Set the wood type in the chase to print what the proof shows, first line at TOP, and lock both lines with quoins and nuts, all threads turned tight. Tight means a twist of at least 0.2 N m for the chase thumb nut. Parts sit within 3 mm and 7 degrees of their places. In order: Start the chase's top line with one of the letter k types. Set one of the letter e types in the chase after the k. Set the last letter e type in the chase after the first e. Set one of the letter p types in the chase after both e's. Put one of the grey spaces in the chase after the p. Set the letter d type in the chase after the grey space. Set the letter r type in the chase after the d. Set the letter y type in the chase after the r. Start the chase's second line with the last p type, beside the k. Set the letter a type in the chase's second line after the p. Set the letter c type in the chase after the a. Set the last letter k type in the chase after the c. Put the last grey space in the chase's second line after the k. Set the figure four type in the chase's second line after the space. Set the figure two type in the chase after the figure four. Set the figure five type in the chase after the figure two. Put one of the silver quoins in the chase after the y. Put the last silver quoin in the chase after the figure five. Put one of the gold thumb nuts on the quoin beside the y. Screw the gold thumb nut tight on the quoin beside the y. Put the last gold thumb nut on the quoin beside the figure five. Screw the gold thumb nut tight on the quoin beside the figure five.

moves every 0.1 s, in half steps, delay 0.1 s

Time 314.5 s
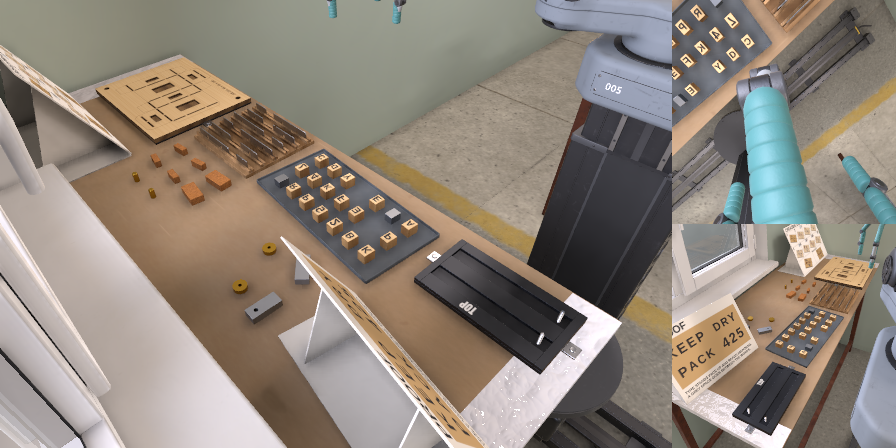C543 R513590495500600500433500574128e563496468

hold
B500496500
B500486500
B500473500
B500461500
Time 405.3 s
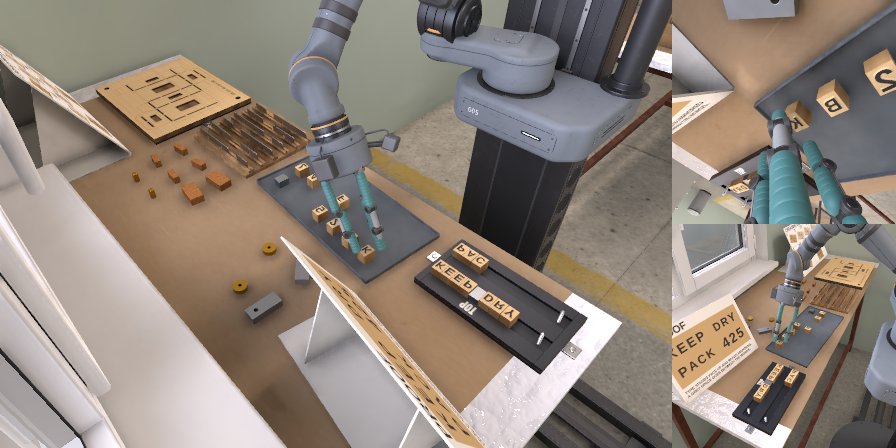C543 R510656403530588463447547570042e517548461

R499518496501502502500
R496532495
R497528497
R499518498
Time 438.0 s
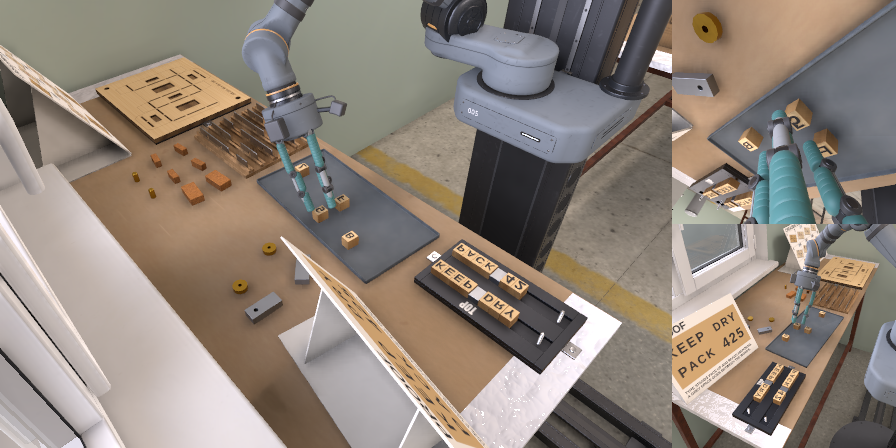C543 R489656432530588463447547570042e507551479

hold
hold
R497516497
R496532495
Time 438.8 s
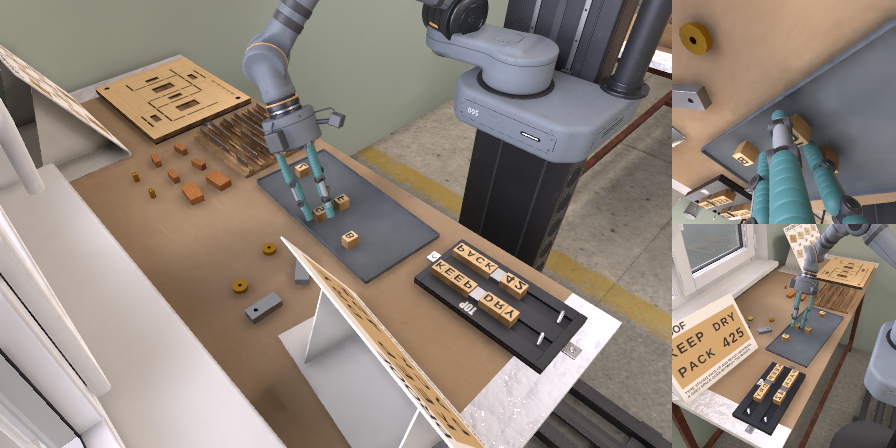C543 R488662431529588463447547570042e505556478

hold
R500500500500502500488
hold
hold
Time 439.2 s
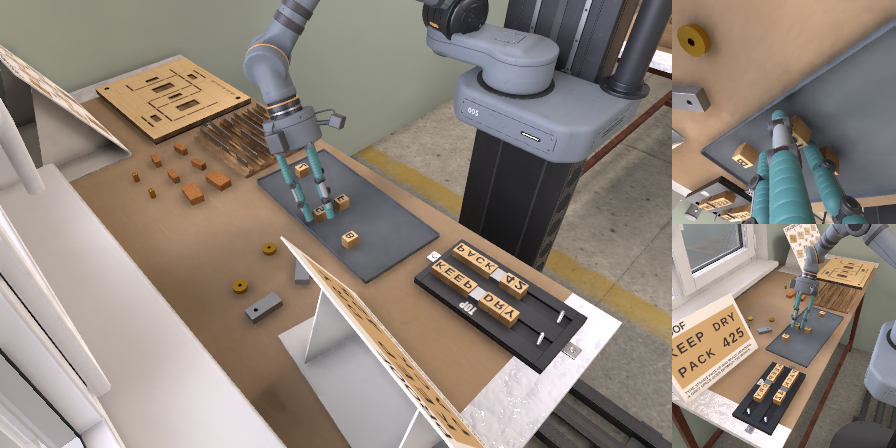C543 R488662431529588463447547571040e505556478

hold
R500494500500498500494
R504468499501496504500
R512444493505494507500
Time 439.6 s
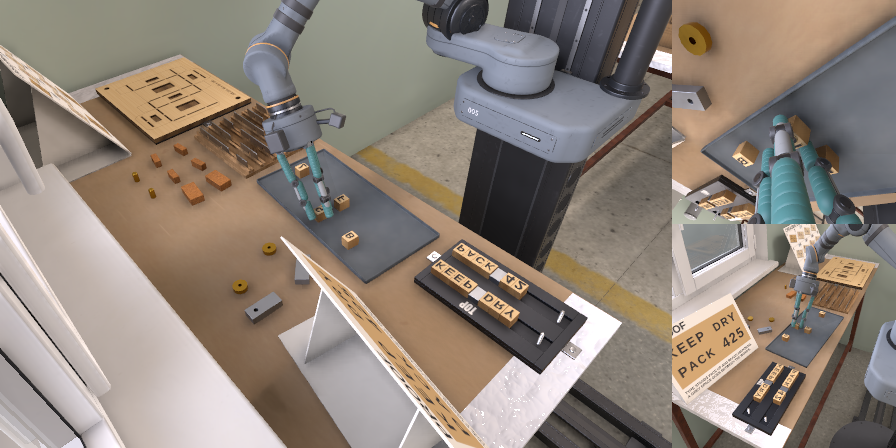C543 R488661431529589463446546570031e505556479

R542446474511488513500
R569464456518482519505
R584482446523478521500
R590494444522476520500
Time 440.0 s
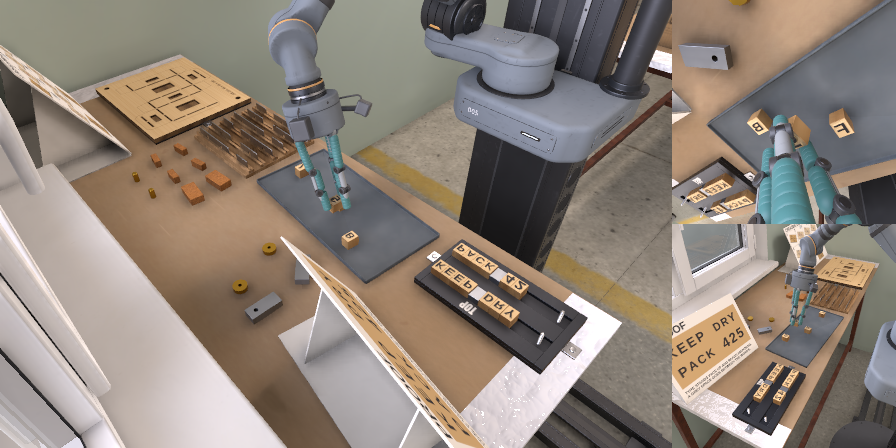C543 R498651424521594474434533568031e517544474

R588500444521476518500
R586500445521478518500
R586500443523478517500
R588500442523476515500e553506419
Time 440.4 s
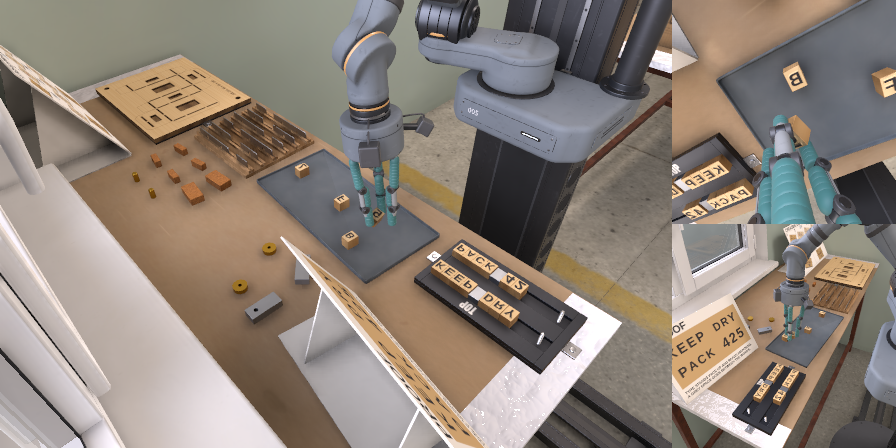C543 R518650412509599493420512558031e531539460

R586500443523476515500e555514418
R588500444524478514500e558518413
R588500442526478512500
R588502442526478512500
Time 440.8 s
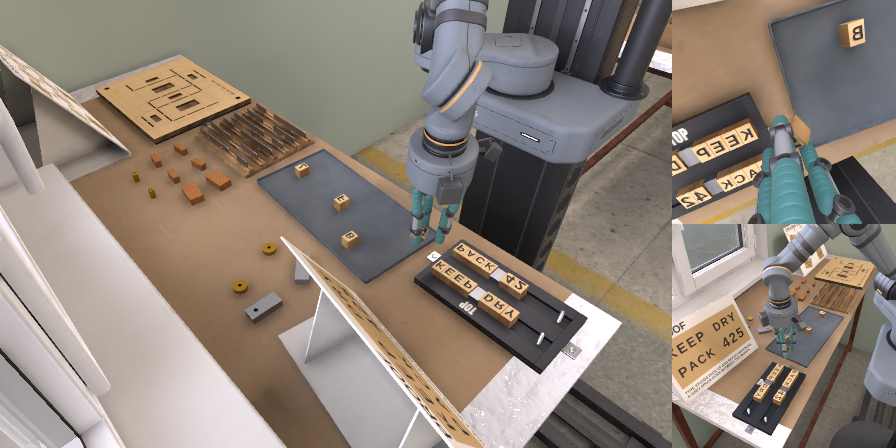C543 R538650399498599512410493543031e543541441

R586502443526478512500
R588500442525478510500
R588500442526478507500
R584504446526478507500
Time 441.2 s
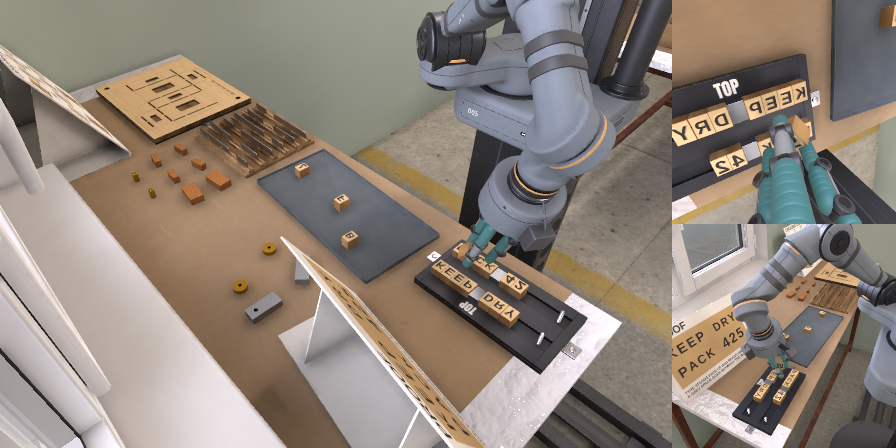C543 R557650387487594531406479525031e558548418

R575508454524482506500
R559510463520478501500
R531508480519450482500
R509504495522422462500
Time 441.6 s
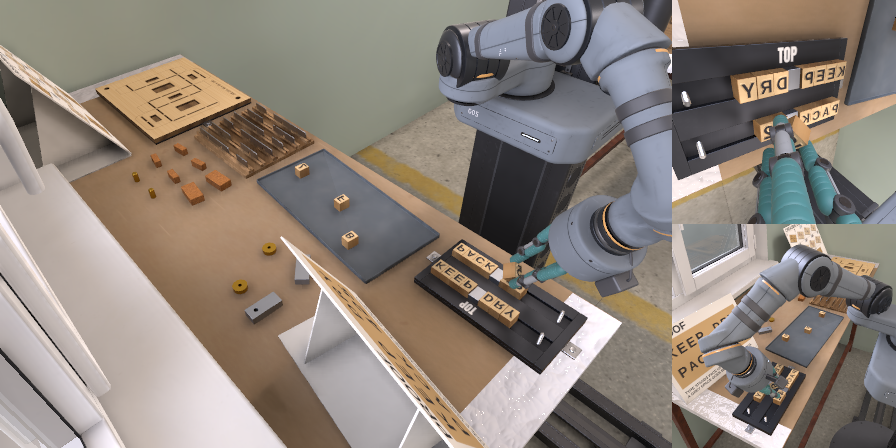C543 R573652378478587544403475502031e574559397

R498500501523410453500
R498498501523406451500e498494501
R500500500523406453500
R500500500525406452500
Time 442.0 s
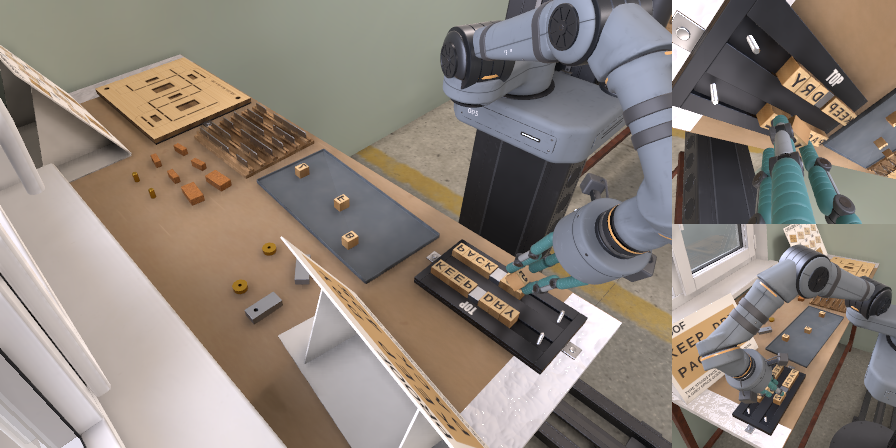C543 R572652378478587543430517430031e576558396

R500500500525408452500
R500500500523408453500
R500500500523406453500
R500500500523404453500
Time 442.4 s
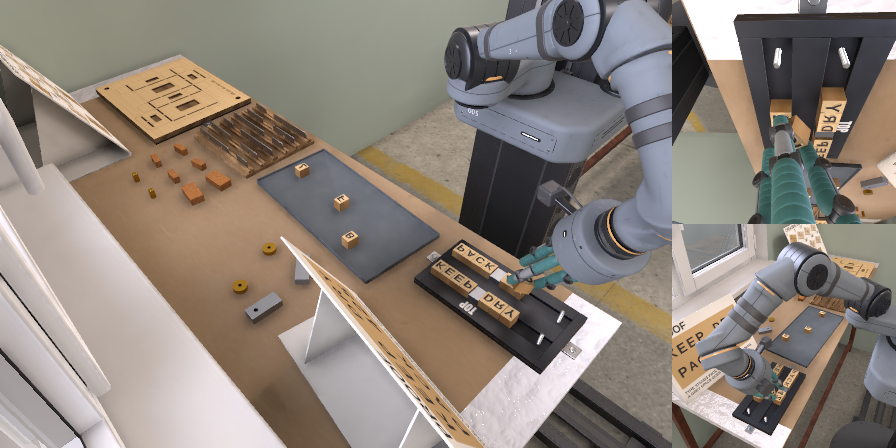C543 R573652378478587544492543410031e577556395

R500500500523406453500
R502502499523414458500e502504499
R509510495514446474500
R514518491
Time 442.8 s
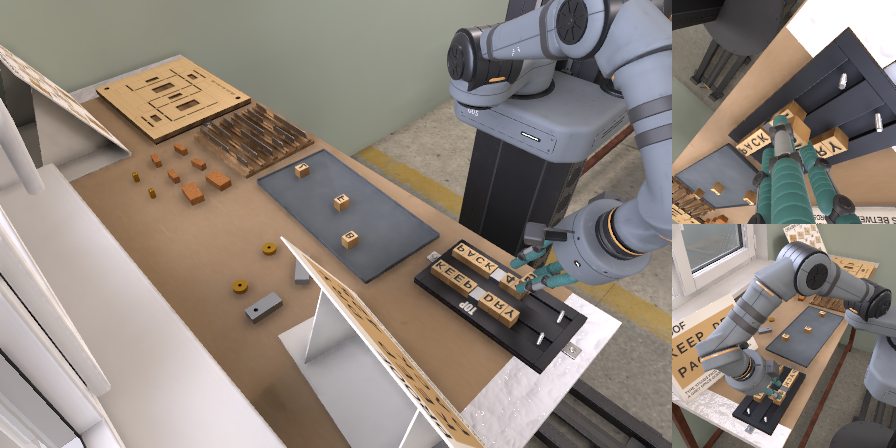C543 R573652377478587544561547436031e577556394

R512524491
R505524496500500500500
R500516500
hold
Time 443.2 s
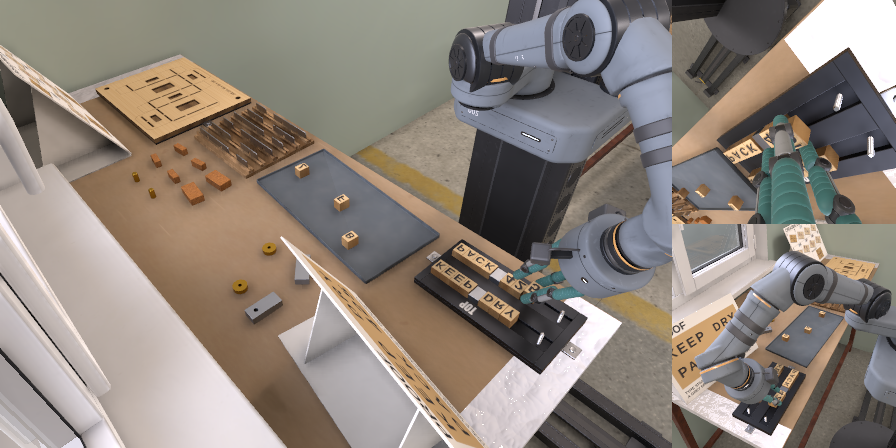C543 R575657376478587544563548439031e579560392

hold
hold
hold
R501506502498496501500
R503512503498494501500
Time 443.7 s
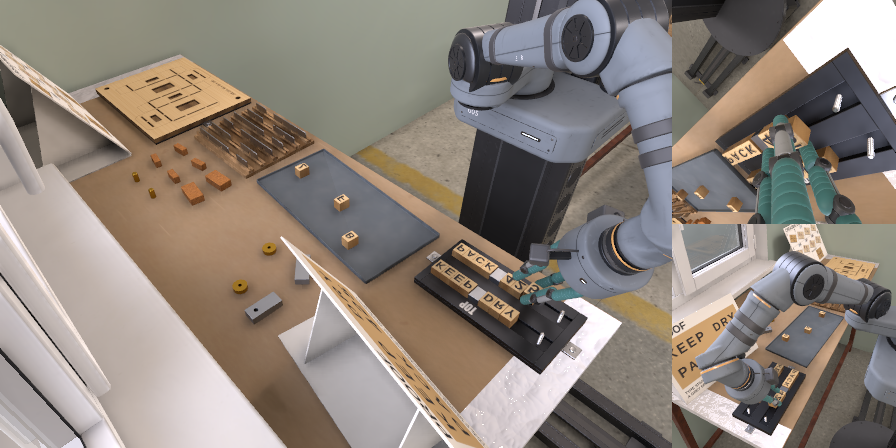C543 R575657376478587544563547439031e579560392

R505510502
R502506499
R497504499498500501500
R496504499495500504500
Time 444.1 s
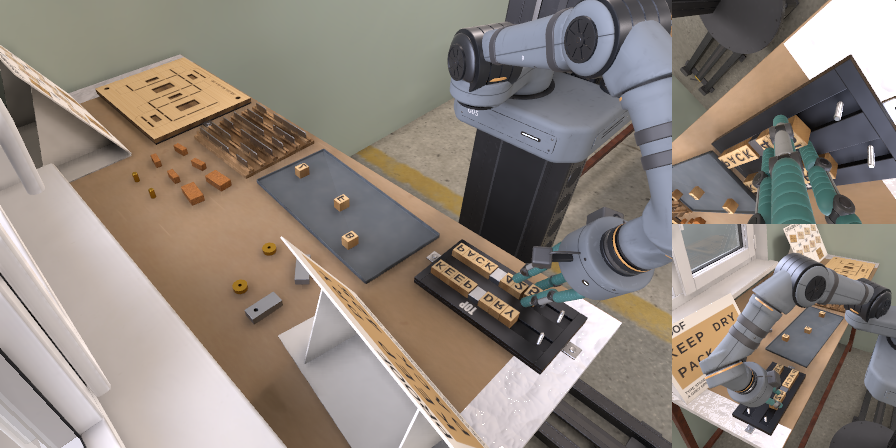C543 R575659377476587543565547440031e580560392

R499504503489500510500
R501504504483500517500
R499506504488500513500
R495506504
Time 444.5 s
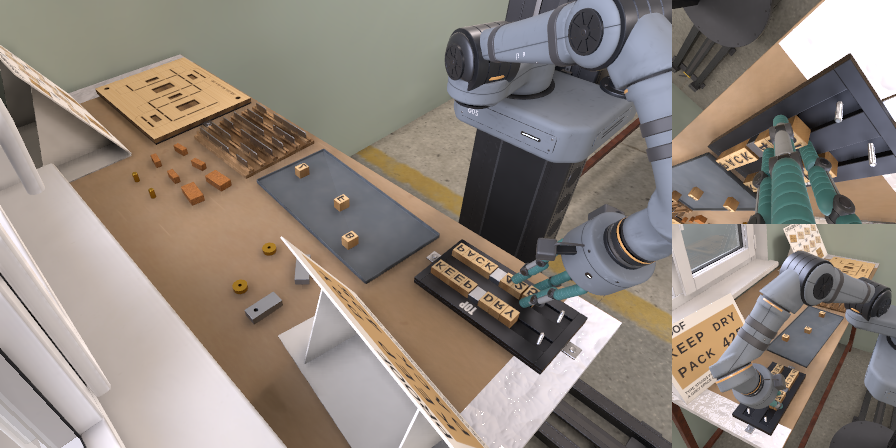C543 R576660377470588535561547436031e582559395

R495506504
R497504503501500502510
R496502501501500502508
hold
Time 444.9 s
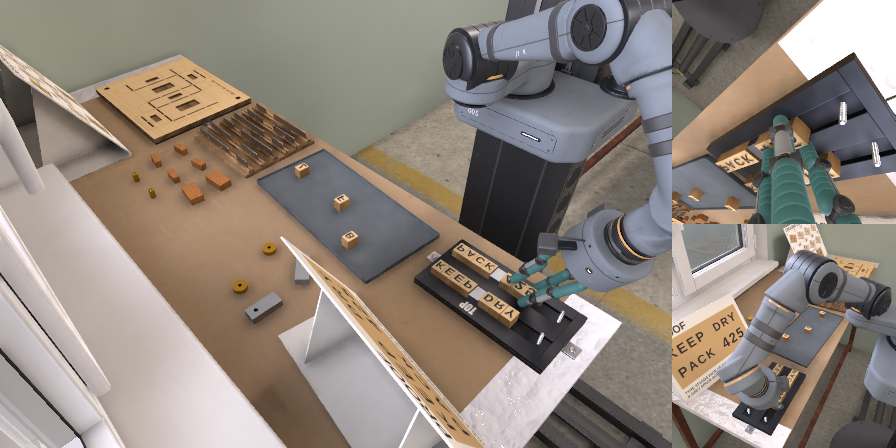C543 R575661378468588534560547435031e583558396

hold
R499500503
R492478503496502501500
R479456506494508500512
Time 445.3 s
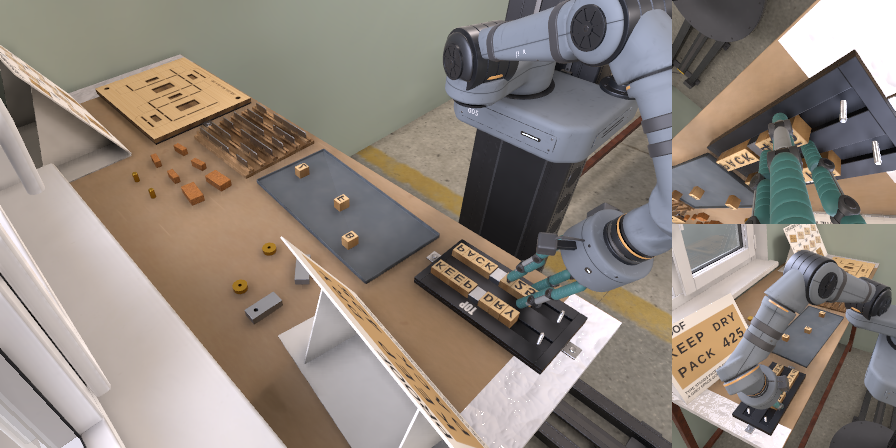C543 R575661378468588534560547435039e583558396

R449458512487518500500
R420476519483526500500
R404490522482530498500
R403496521482530498500
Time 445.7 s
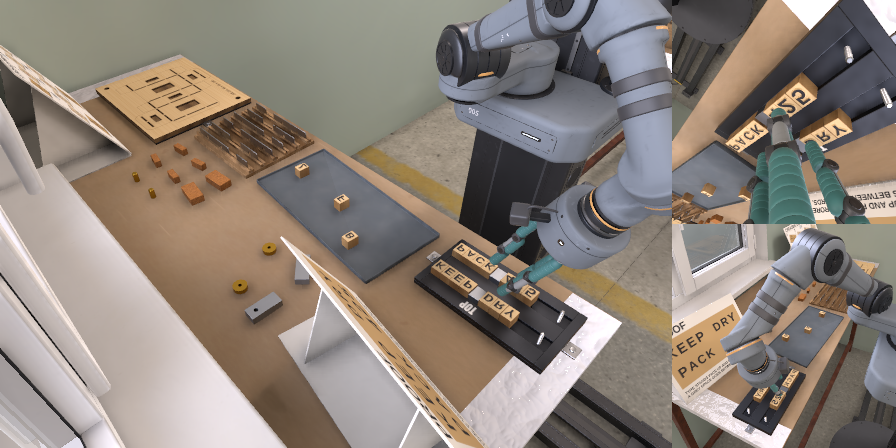C543 R564653380471591530551541424050e573550404

R405498520483530500500
R403500521483528500500
R401500521484528497500
R401500521484530497500
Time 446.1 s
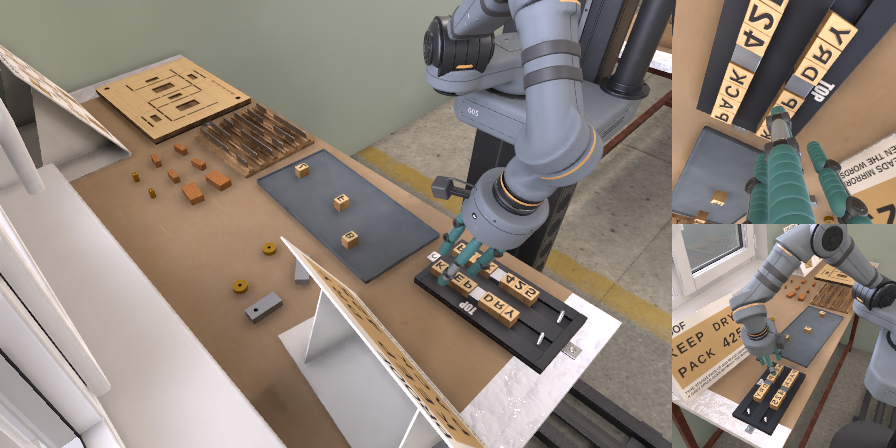C543 R542653385479595522533529410051e556545414

R403500521484532497500
R403500521483532495500e432500546
R403500521485530495500e434504546
R404498522485530495500e436506540
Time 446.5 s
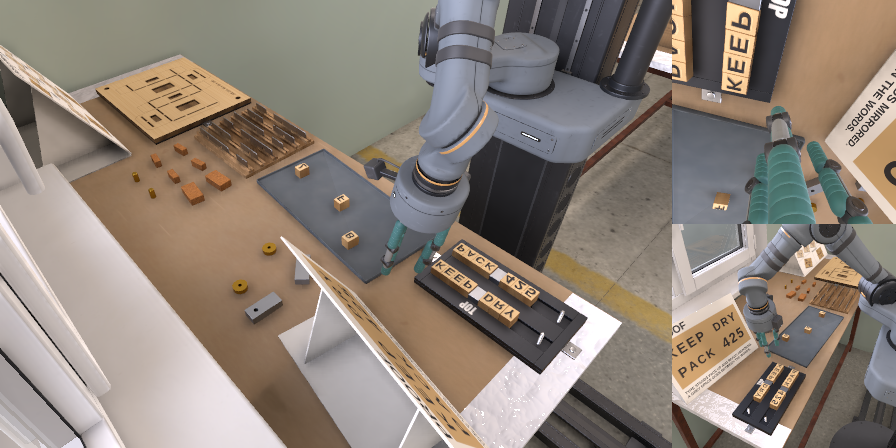C543 R521653389486598515511516402051e540544424

R405500520485532495500
R405500520487532494500
R405500520489530493500
R409502519489528493500
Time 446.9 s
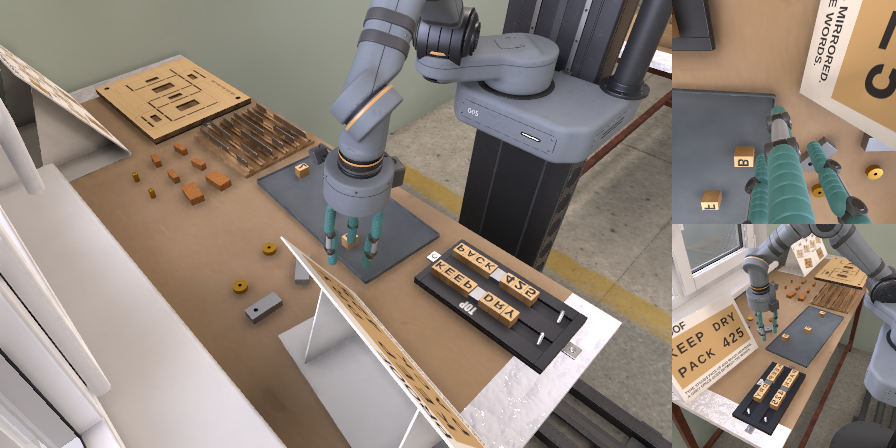C543 R499653394494600507487506401051e526546432

R421504516489526493500
R438506512492528495500
R466504506496558499500
R488502502499590503500
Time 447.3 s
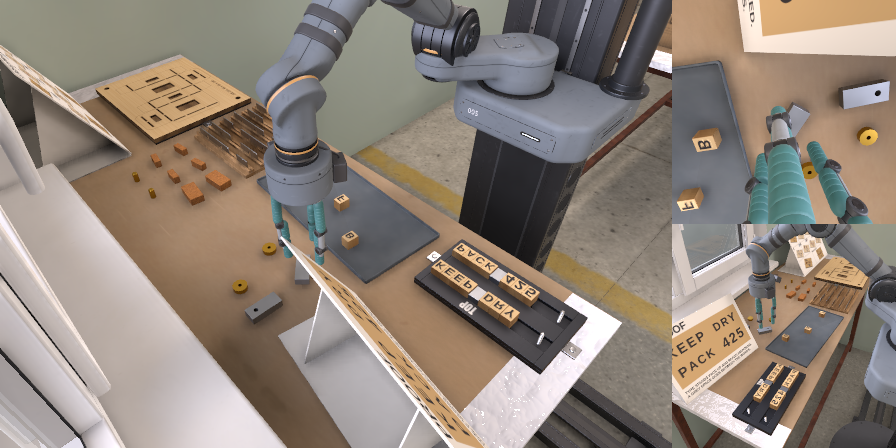C543 R481654397501600501466501406051e514550436

R500498500499604503500
R502498499501606502500
R501500497500606500500
R499504498500600500500e499504503
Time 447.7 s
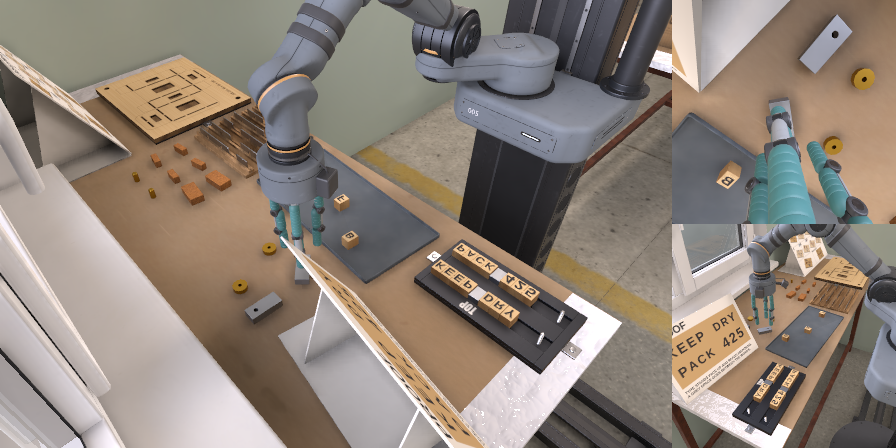C543 R480654398500600500407500463051e513549436

R491518503500562500500
R483530506500522500500
R486524503
hold
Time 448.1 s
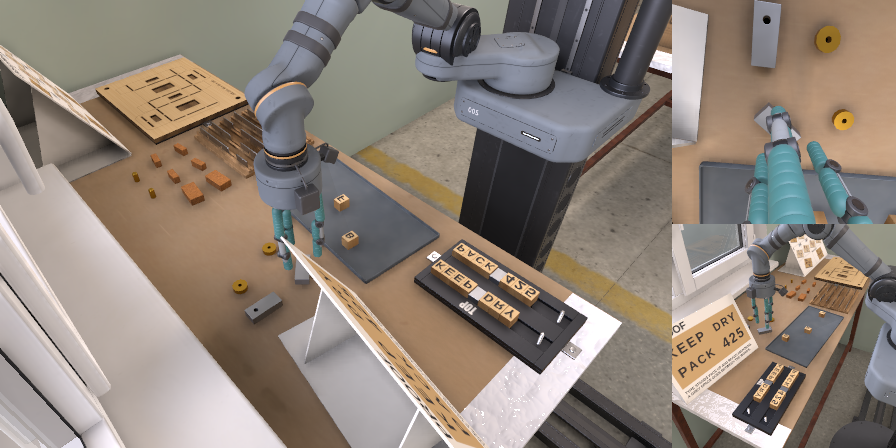C543 R478657398500600500400500502051e511552436

hold
hold
hold
hold
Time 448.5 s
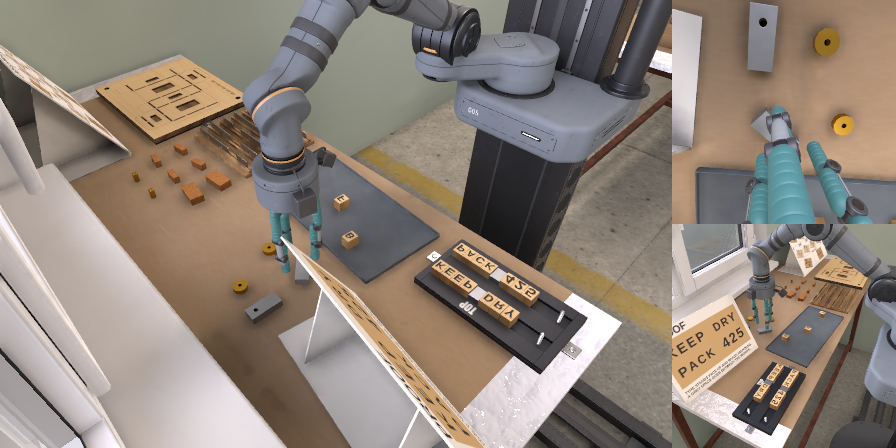C543 R477658398500600500400500501051e511553436

R502516495
R504532492
R502532495
R500520500
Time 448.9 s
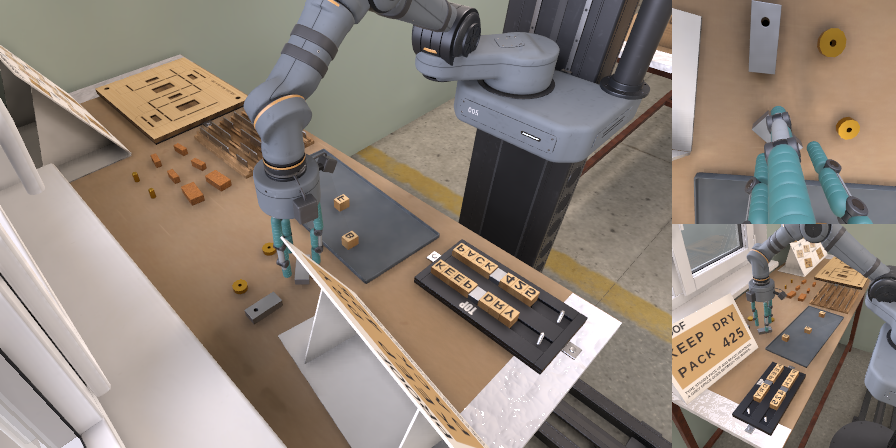C543 R478662397500600500400500501051e510555434

R500508500
R500502500
hold
R500500500500500500486
hold
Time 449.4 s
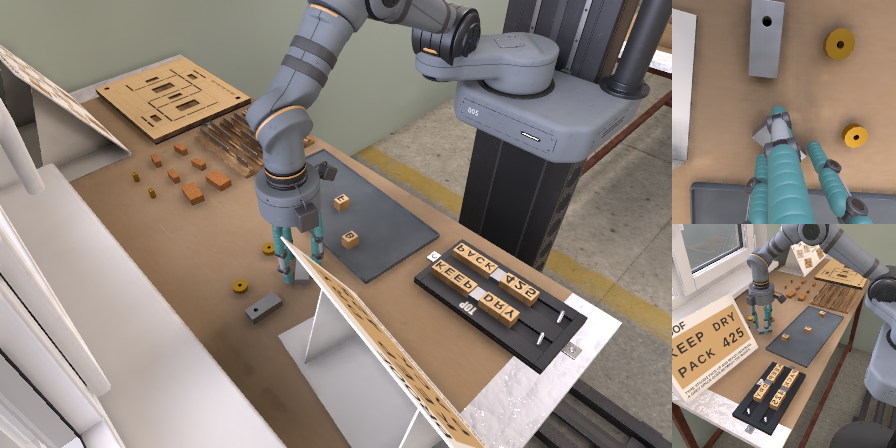C543 R478665397500600500400500501051e510556434

hold
hold
hold
hold
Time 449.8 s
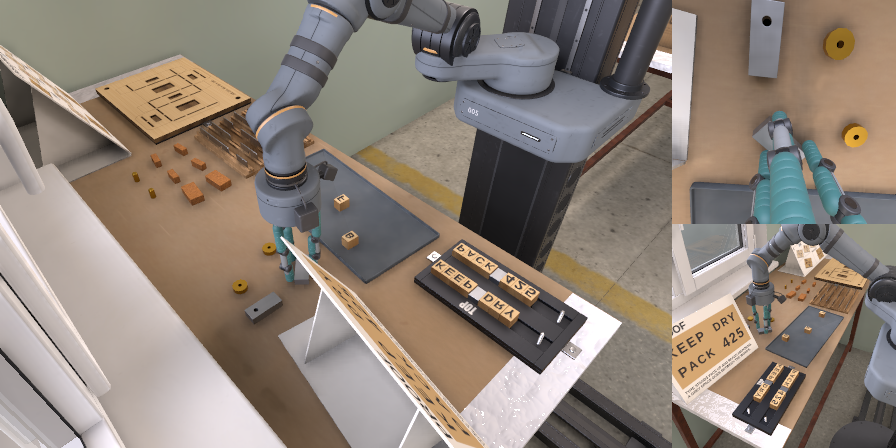C543 R478665397500600500400500501039e510556434

R500494500500500500490
R502468499500504500490
R511440500502510499490
R542434499504520499500
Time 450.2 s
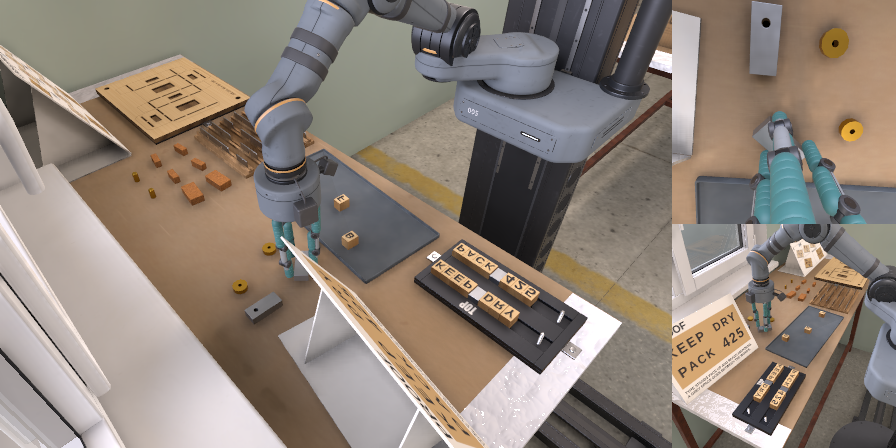C543 R478660397500600500400500504039e511555434

R576448498505528496500
R597470492505532496500
R606490487507534495500
R608500482507534495500
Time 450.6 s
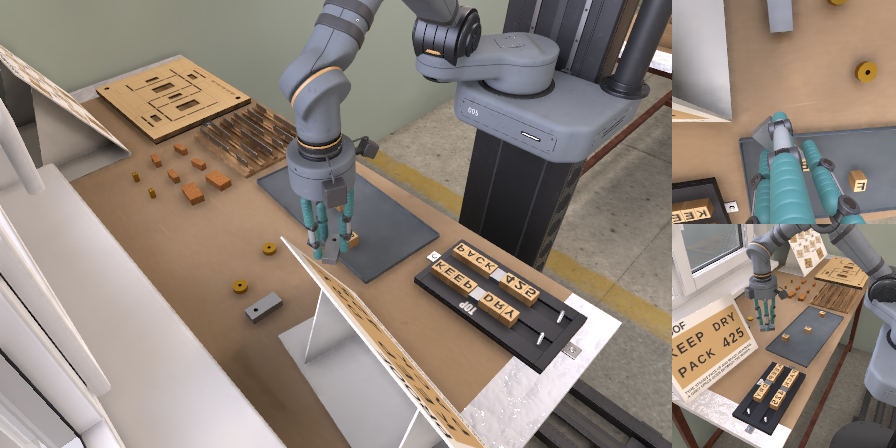C543 R495650396502600503403502525038e520545436

R607500478507534495500
R604500475505534496500
R604500470505532496500
R602500465507532495500
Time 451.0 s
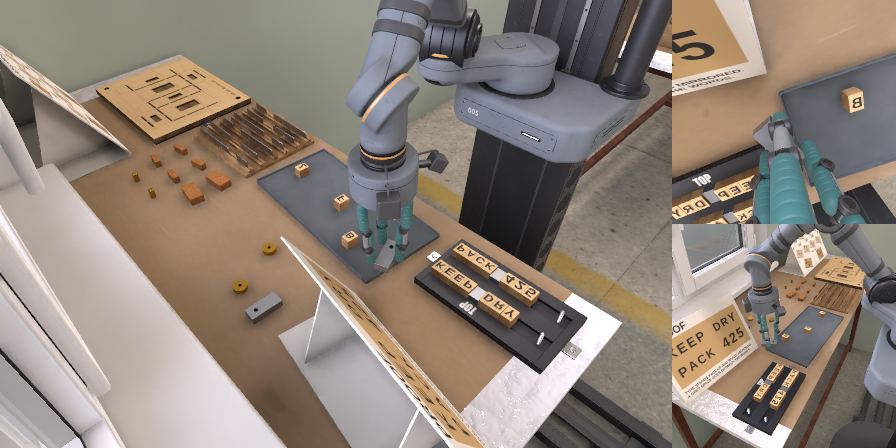C543 R519650391506600506413502549038e531541431

R600500459508534497500e545508465
R596500454508534497500
R595500452506532498500
R593500447506532498500
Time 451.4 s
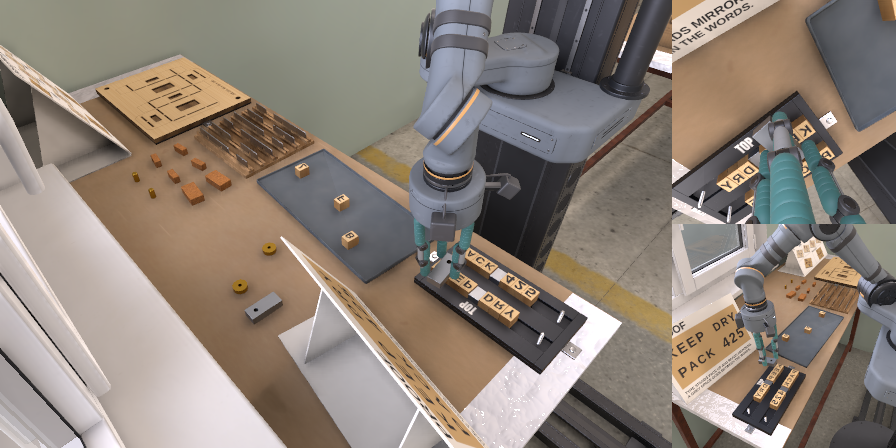C543 R544650380510599510431500572038e544543421

R589500442506534498500
R584500439506532500500
R580500439506530500500
R569502443506526500500
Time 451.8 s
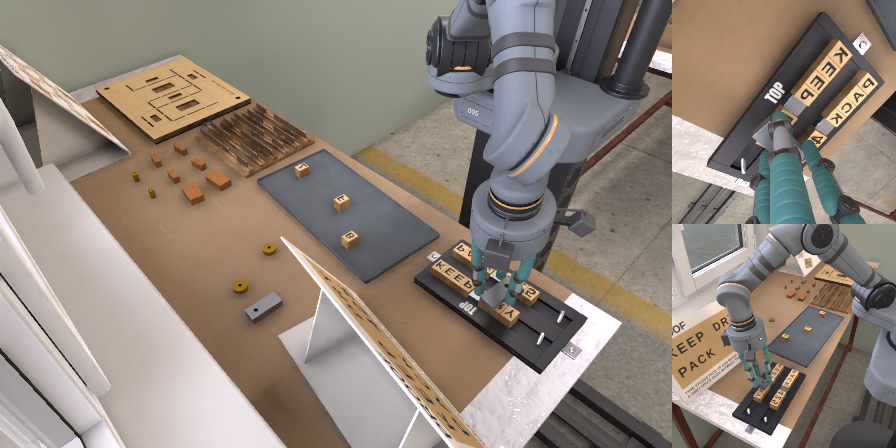C543 R561650369513598513448495585038e552546412

R553504453506530500500
R529504474508558505500
R508502493510588511500
R500498500512602515500
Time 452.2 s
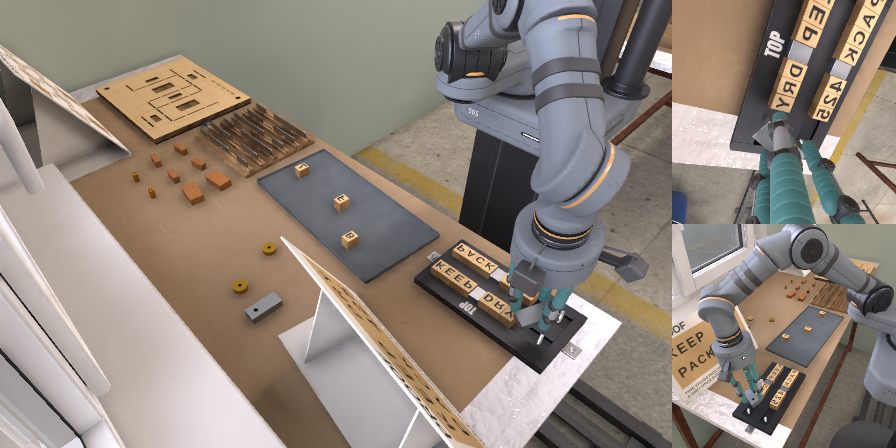C543 R570651361515598515493486599038e559550402

R498498501514604516500
R500500500516604515500e498506501
R502502499516598515500
R506512493510562509500
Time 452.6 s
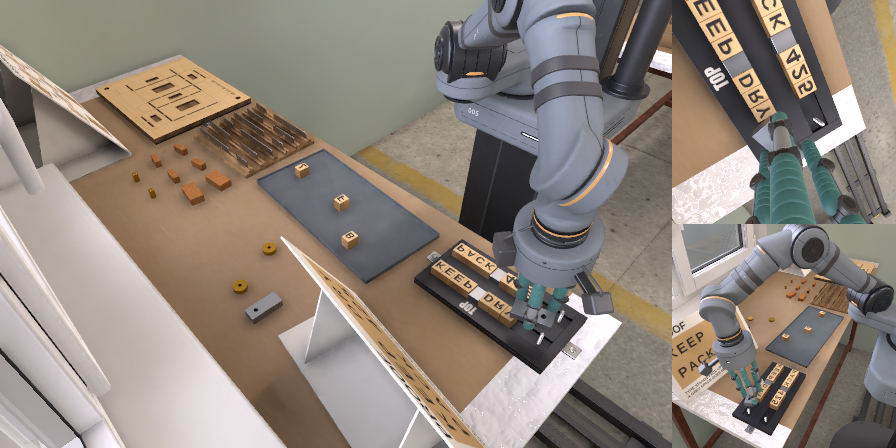C543 R570651361515598514565479573038e559550402

R515522488
R511518490
R502506495498500501500
hold
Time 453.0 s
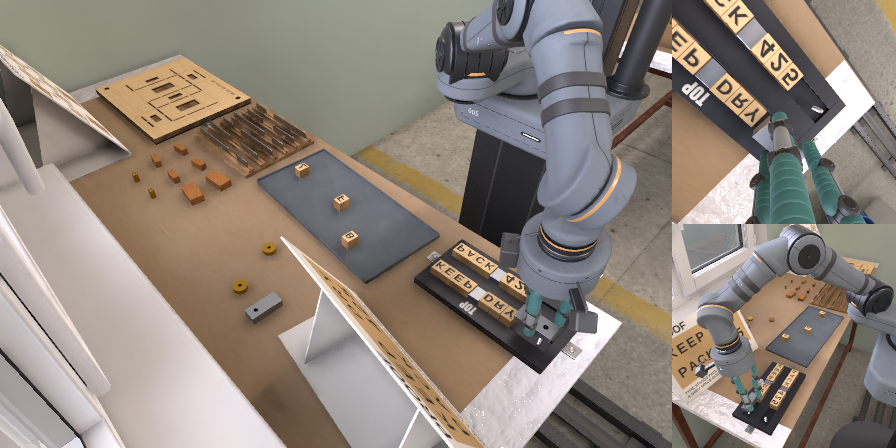C543 R573655359515598515572479566038e560553400

hold
R500504500
R497508499497500499500
R497508499
